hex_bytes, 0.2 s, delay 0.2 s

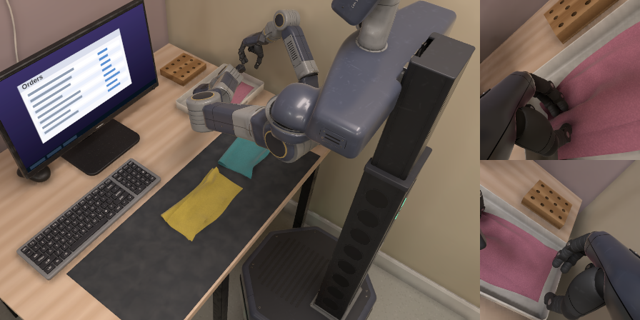R 79 987 1363, -3 100 -4, -80 0 59, 36, tips 15 21 124, 24 73 126, 7 72 125, -10 40 66, -22 39 59. L -76 1105 1242, 1 100 3, 81 0 -59, 18, tips 16 -34 122, 23 -67 124, 6 -66 123, -10 -40 63, -21 -39 57. Base. Camera 1843, 3 74 67, 100 -4 0

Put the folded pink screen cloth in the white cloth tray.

8008008008008008009FC80080080080080080080080080080080080080080080081883180A8028057CCC287FD8198098008008008008008007F57F47EF7ED7F67F9800800800
